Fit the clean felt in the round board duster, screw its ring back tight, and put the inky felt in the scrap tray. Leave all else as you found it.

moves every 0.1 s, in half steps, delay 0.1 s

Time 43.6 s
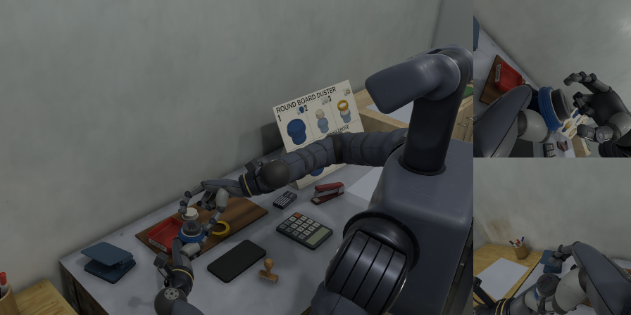C531 R472680475444564448424484563060t515510624i524584625m506585625r490541565l478539559e570669544 L479692481572479566564484425000t516454620i523445622m506454622r490457555l478458551e517709375

R492518492t500502500i500498500m500499500r500499501l501500500
Rt500498500i500500501m500499500
Ri500503500
hold
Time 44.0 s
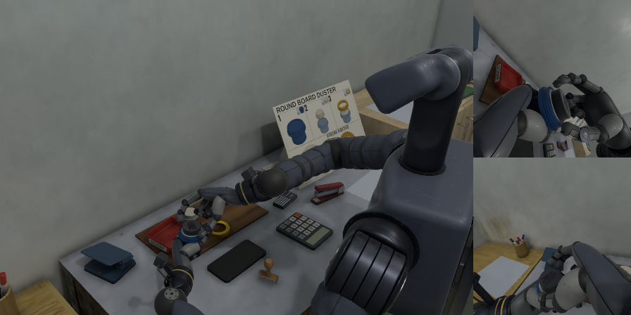C531 R471682474444564448424484563056t515512624i524583626m506584625r490540566l479539559e570670543 L479692481572479566564484425000t516454620i523445622m506454622r490457555l478458551e517709375

hold
Rt500508500i500493500m500493500
Rt500513500i500488500m500488500
Rt500512500i500488500m500488500
Rt500502500i500499500m500499500
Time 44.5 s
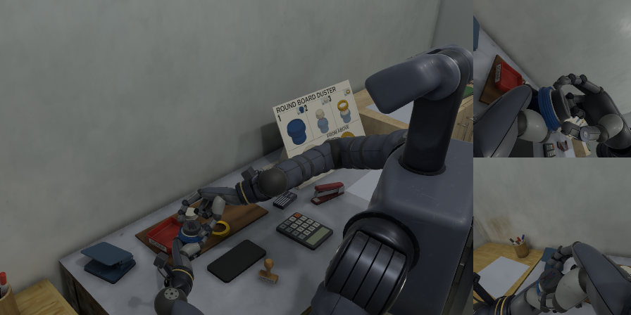C531 R471682474444564448424484563045t515517624i523577625m506577625r490540566l479539559e570670543 L479692481572479566564484425000t516454620i523445622m506454622r490457555l478458551e517709375

Rt501507499i500499500m500499499r500501498l500500499 Lt491486493m500501500
Rt501515497i500496499m500495498r500500497l500500497 Lt491487494m500500501
Rt501519495i499492498m500492497
Rt501518496m500492498r500500497 Lt492484492i498508497m500502499
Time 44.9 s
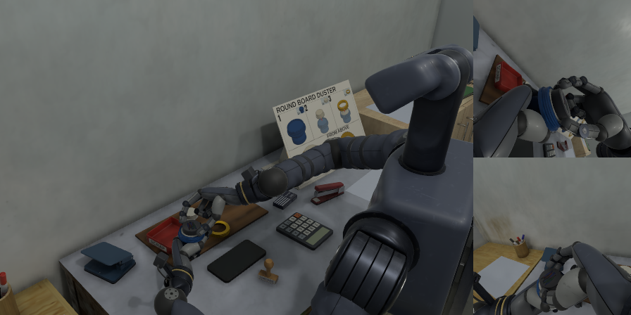C531 R471682474444564448424484563037t515521624i523571625m506575625r490540564l479540557e570670543 L479692481572479566564484425000t516454620i523445622m506454622r490457555l478458551e517709375

R498498502t501520495i499494499m500489497r500500497l501501498 Lt493480490i498510496m500504498
R498496502l501501498 Lt494477487i498512495m499506496
R500486508r500500497l500501498
R505470522502502500500l500500498e505474516 Lt494478488m500507496
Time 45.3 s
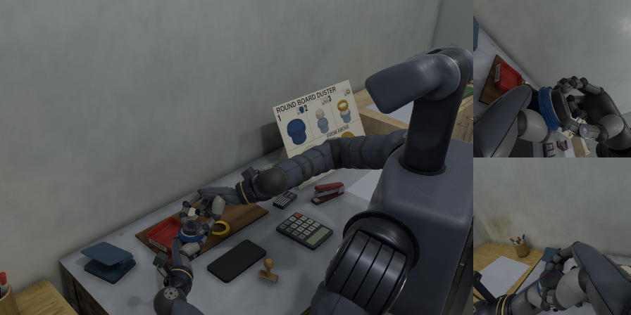C531 R471682474444564448424485563034t515521624i523567624m507574625r490540561l479540555e570670543 L479692481573479566564484425000t514453620i524445621m504455621r490457555l478458551e516709375

R511466551500506500500t502520495i500495499m499488497r500501497l500500498e524466529 Lt496480490i497510497m501508495
R521482581500512500500e554474537 Lt495486493i498506498m502505496
R526502606500516500500r500501498l500501498e576482538 Lt494492497i498503500m501502499r500499499l500499500
R527522614498516500500e584488531 Lt494489495i498505498m500503497r500499500
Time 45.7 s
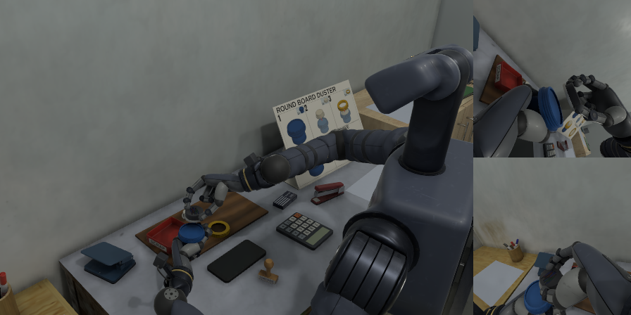C531 R474677488441565452428484568033t516524624i523567625m506575625r490541558l479541553e580664551 L479692481572479566564484425000t515453620i524445622m505455620r490457555l478458551e517709375

R528540612498518500500e585496523
R526548608498520500500t500518496r500501499e577500515 Li499507497m500504497
R526552606500520500500e570500508 Li499507498
R526554606500520500500e562498506
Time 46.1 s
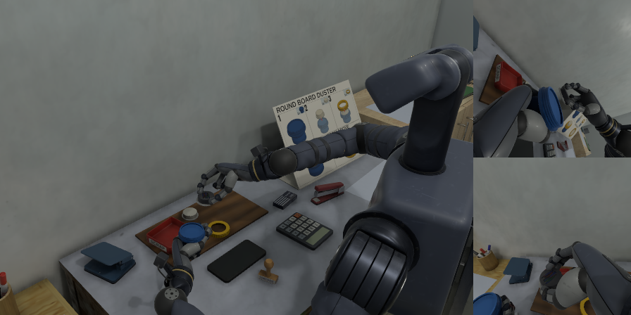C531 R479686513435564460438485577033t516524624i523567625m506575625r490541557l478541551e597663554 L479692481572479566564484425000t515454620i523444622m505455620r490456555l478458551e517709375

R526554604500520500500r499501499 Lt493489496i499505499m500505497
R524554604498520500500
R524554606498520500500
R526556606500520500500 Lm498506496l501501500
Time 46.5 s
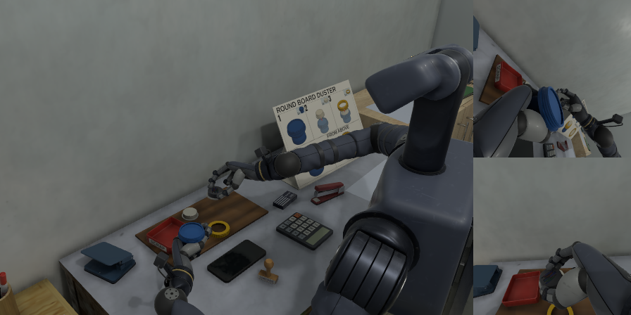C531 R485698536430564469450486586033t516524624i523567625m506575625r490542556l478542551e608664554 L479692481572479566564484425000t517455621i524444622m507455620r490456555l478458551e517709375

R520560599500520500500e520506495
R509570593500518500500
R494578572500514500500t499518495i499494498r500501500
R476580537500510500500
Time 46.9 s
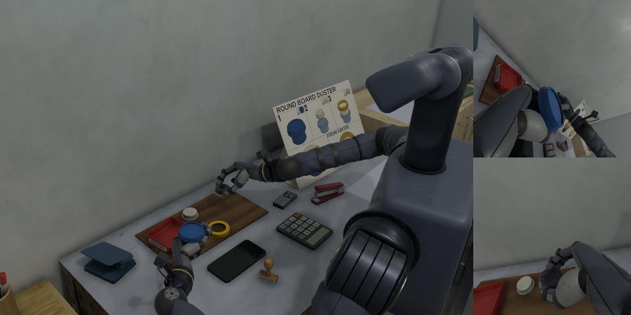C531 R488712558426564479462486592033t516524624i523567625m506575625r490542556l478542551e609668552 L479692481572479566564484425000t517455621i524444622m506455620r490456556l478458551e517708375

R467568510500506500500
R470550496 Lt493488495i499505499m498507495
R478530493
R490512495
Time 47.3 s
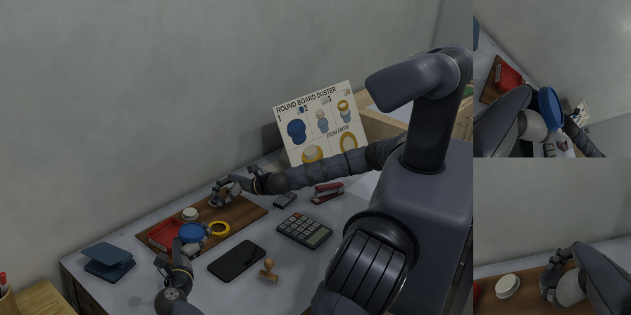C531 R482726560425564481465487593033t515524624i523567624m505575625r490543556l478542551e603677548 L479692481572479566564484425000t516455621i524444623m506455620r490456556l478458551e517709375

hold
hold
hold
Rt500510498i499497499m501492498 Lm499508494
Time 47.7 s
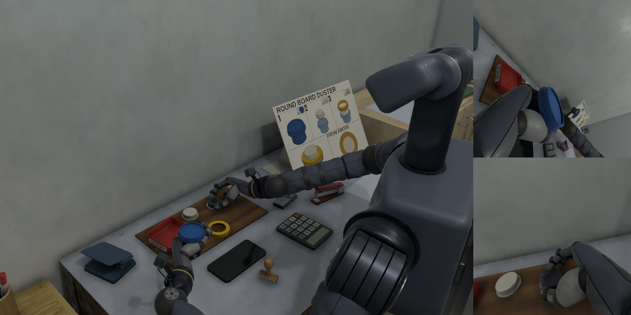C531 R481726560425564481465486593033t515524624i523567624m506575625r490543556l478542551e602677547 L479692481572479566564484425000t516454621i524443623m506455620r490456556l478458551e517708375

Rt500501500i500499500m500499500
Rt500499500i500501500m500501500
Rt500498500i500503500m499503500 Lm500506496
Rt500497500i500505500m500503500
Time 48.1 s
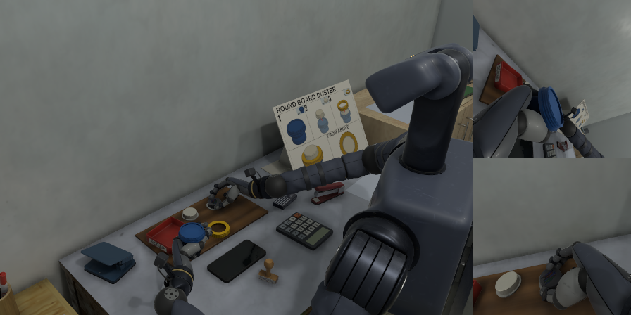C531 R481726560425564481465486593036t515522624i523568625m506577625r490543556l478542551e602677547 L479692481572479566564484425000t515454620i524443623m505457619r490456556l478458551e517709375

Rt500492500i500509501m500507500r500499502l500499501
R500498500t500485500i500516501m500512500r500498503
Rm500508500r500497504l500498505 Lt495489496
Rt500492500i500509500m500503500r500499506l500499504
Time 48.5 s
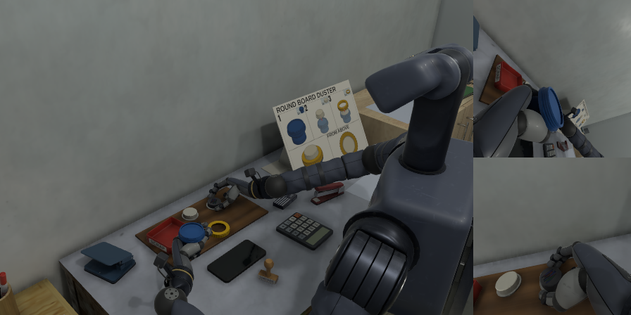C531 R481726560425564481465487593058t515511624i523581626m506587625r490541558l478541552e602677547 L479692481572479566564484425000t515454620i524443623m505457619r490456556l478458551e517709375

hold
Rm501499500r500500504l501500502
Ri500501500
Rr500500502l501500502
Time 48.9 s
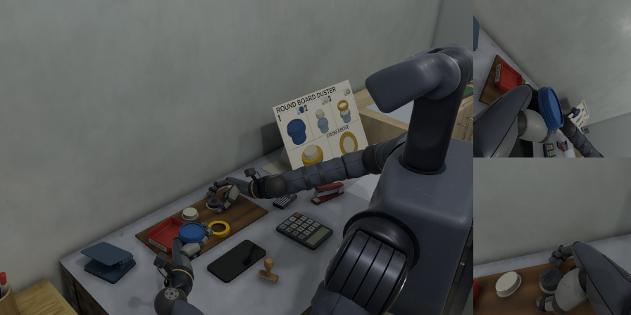C531 R481726560425564481465487593066t515506624i523587625m506587625r490540564l478539557e602677547 L479692481572479566564484425000t515454621i524443623m505457619r490456556l478458551e517709375

Rl500500502
R502498500r500500501
R504494500e502488508 Lt496489496m500506495
R512480503l501500501e511480515
R526456506500504498500
R518442493500516496500
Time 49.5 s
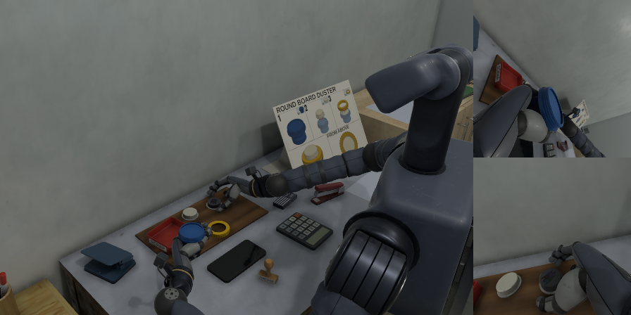C531 R483723561425564482466487593066t515506624i523587626m507587625r490540566l479539559e605673550 L479692481572479566564484425000t515455621i524443623m505457619r490456556l478458551e517709375

R486444465500536494500
R455460443499548490500e411534475
R434486434499550488500e377546453 Lt497489496m500507494
R430500438501544490500e369546438
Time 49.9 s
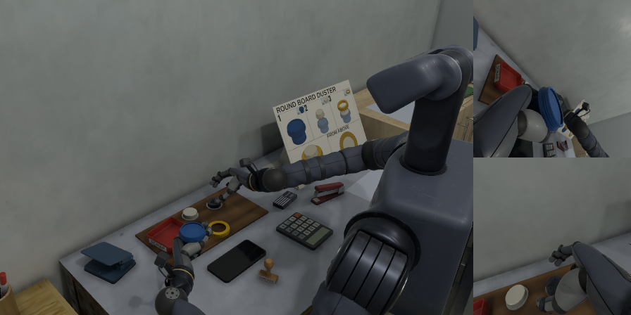C531 R479713554427568502492488599066t515506624i523587625m507587625r490540566l479539559e590678545 L479692481572479566564484425000t515455621i524443623m505457619r490456556l478458551e517709375

R441506448500536492500e387534437
R460504466500526494500e421518453
R481500483
hold
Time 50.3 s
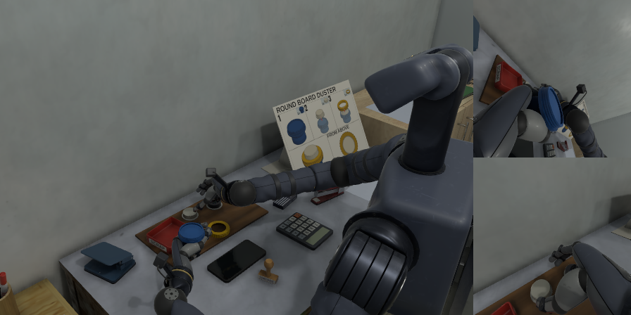C531 R468714545433572518514488598066t515506624i523587625m507587625r490540566l479539559e573683536 L479692481572479566564484425000t515455621i524443623m505457618r490456556l478458551e517709375

hold
hold
R492514502t500502500m500499500
R484528505t500507500i500497500m500497500r500500499l500500499
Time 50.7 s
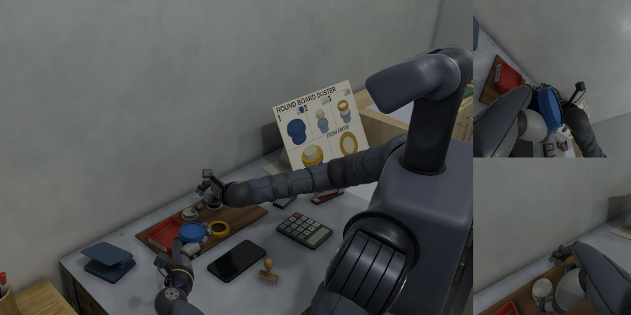C531 R468714545433572519514488598066t515506624i523587625m507587625r490540566l479539559e573683536 L479692481572479566564484425000t515455621i524443623m505457618r490456556l478458551e517709375

R478540505t500503500r500500501l500499500
R478544507t500506500i500497500m500497500r500500499
R480540505t500513499i500493500m500493499r500500497l500500498
R486528505t500499500i500499500m500499500r500501500l500501500
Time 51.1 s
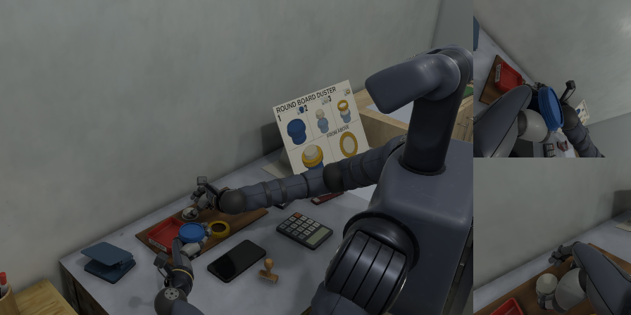C531 R464722546433572519514488598059t515511624i523584625m507584625r490540566l479539559e570685532 L479692481572479566564484425000t515455621i524443623m505457618r490456556l478458551e517709375

R492516502r500500501l500500501
hold
Rt500497500
hold
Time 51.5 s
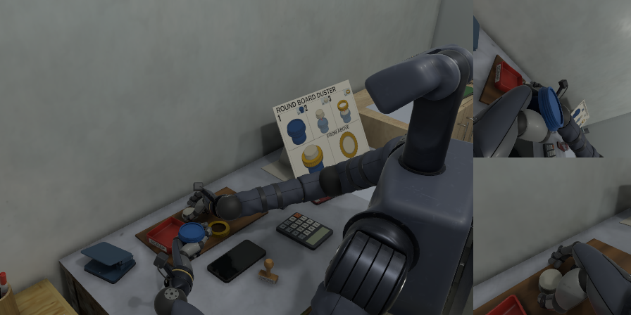C531 R461726547433572519514488598058t515510624i523583625m507583625r490540566l479539560e568686530 L479692481572479566564484425000t515455621i524443623m505457618r490456556l478458551e517709375

Rt500505500i500496500m500496500
Rt500512500i500488500m500488500
Rt500512500m500488500
Rt500501500i500499500m500499500
Rt500507499i500498500m499497499r500500499l500501499 Lt498489496i498506498
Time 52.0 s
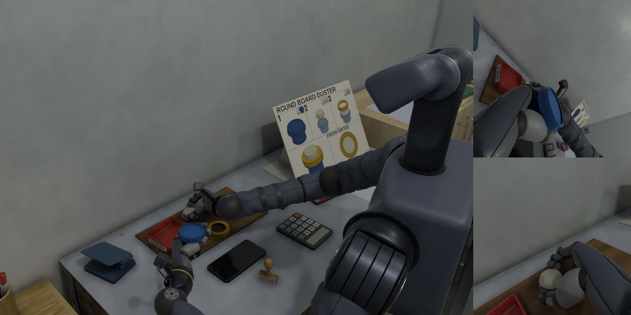C531 R461726547433572519514488598039t515519625i523573626m507574626r490540566l479539560e568686530 L479692481572479566564484425000t515455621i524443623m505457618r490456556l478458551e517709375

Rt501515497i500495499m499493498r500500497l501500497
Rt501521495i499489498m499489497
R502496500t501518496i499492498m500489497r500500497l501501497
R506490498t500518496i499494499m500485496r500500497l501500497
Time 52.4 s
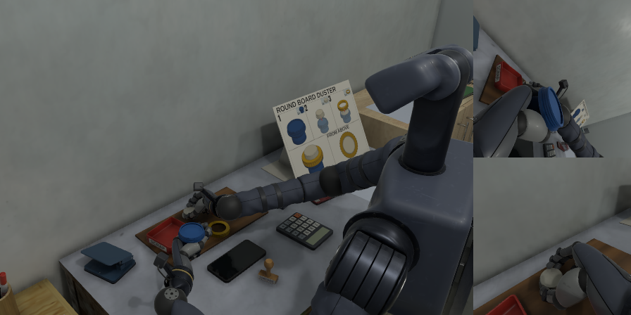C531 R462726547433572519514488598033t516524624i523567624m506576626r490540563l479539557e568686530 L479692481572479566564484425000t516455621i523443623m505457618r490456556l478458551e517709375

R516470495t500515497i500498500m500485496l501500498e511490517
R529446488t499511498i501500500m500487497r500500497l500500498e520486527
R538418470500496500500t499513497m500487496l500500498e526484532
R539400450500490500500t499515496i500499500m500486496r500501497l500500498e524482529
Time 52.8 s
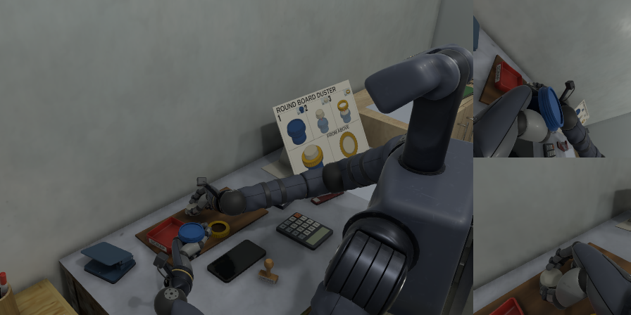C531 R465719545433572519514488598032t516523624i523566625m506575626r490540561l479539555e571684533 L479692481572479566564484425000t516455621i523443623m505457618r490456556l478458551e517709375

R528398430502484500500t499517496i499496499l500501498e511480521
R515408413502478500500r500501498e493482510
R504416400502476500500t499517496i499496499m500485496e478486501
R498420396500474502500r499501499l500501499e466488494
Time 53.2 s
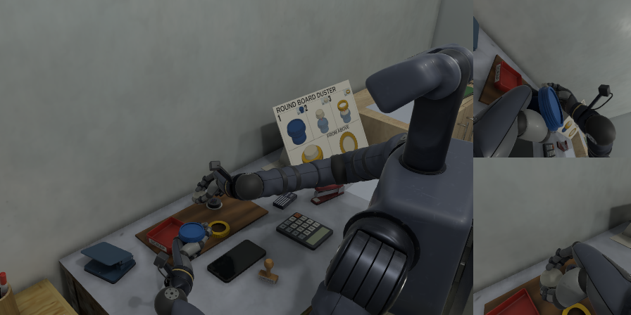C531 R472697528431572510501487599032t516523624i523566624m506575626r490541557l479540552e572679538 L479692481572479566564484425000t516455621i523443623m505457618r490456556l478458551e517709375

R496422394500472502500e459486488
R498424394502472500500e453484483
R498434390502474500500t499513497i500498499m501488496r500501499l500501499e447484475
R499448386502474500500t499511498i500499500m501489497e444488465
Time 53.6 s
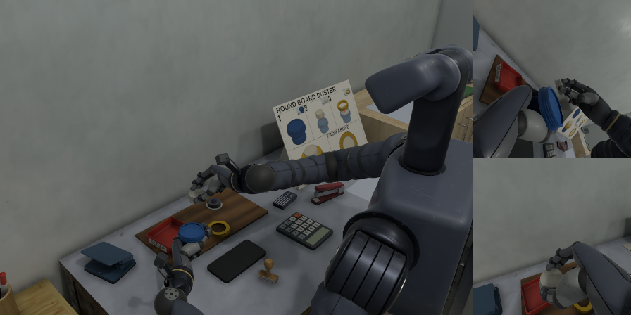C531 R471680504430571497481486597032t516523624i523566624m506575626r490542557l478541551e562676534 L479692481572479566564484425000t516455621i523443623m505457618r490456556l478458551e517709375

R497476386500478500500t498510498i499500500r500501499e448500457
R498502392500482500500e457510451
R499516414500486502500e470512458
R500520440500492502500
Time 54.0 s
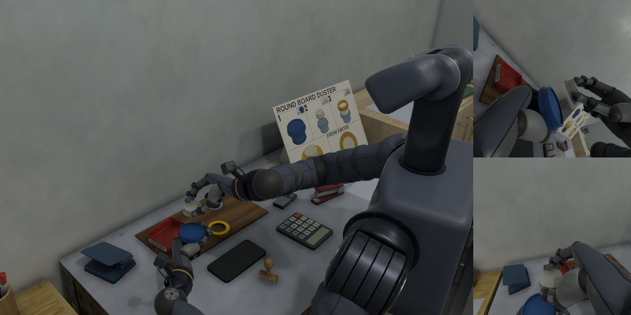C531 R471676479431571486466485593033t514522624i523566624m507575626r490543556l478542550e552677524 L479692481572479566564484425000t516455621i523443623m505457618r490456556l478458551e517709375

R500514470500496500500
hold
R500500498
hold
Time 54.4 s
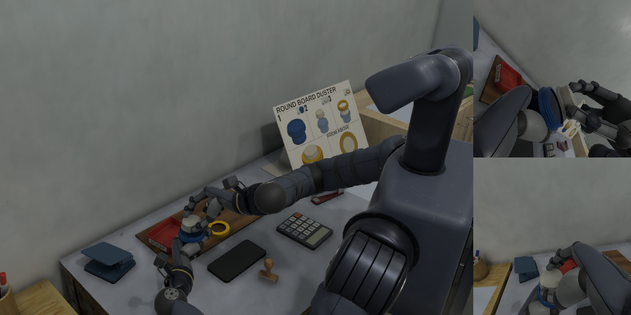C531 R471678474431571485464485592033t514522624i523566624m507575626r490543556l478542550e551678522 L479692481572479566564484425000t516455621i523443623m505457618r490456556l478458551e517709375

hold
R502506498498500504500t500511498i501500500
R502510496495498510500
R502510498
R500510502
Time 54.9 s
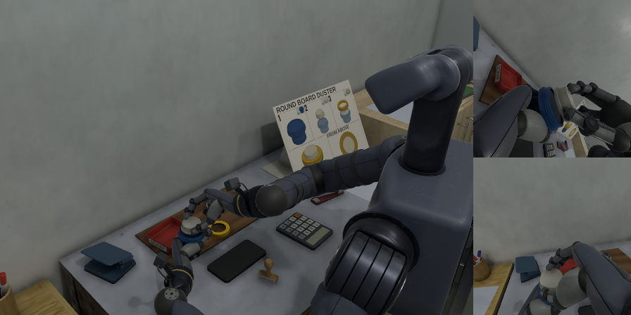C531 R471680473428567483464485592033t514522624i523566624m507575626r490543556l478542550e553680522 L479692481572479566564484425000t516455621i523443623m505457618r490456556l478458551e517709375

R498510500 Lt499489496m500506496
R500508500500502500500
R500506500
R500506500
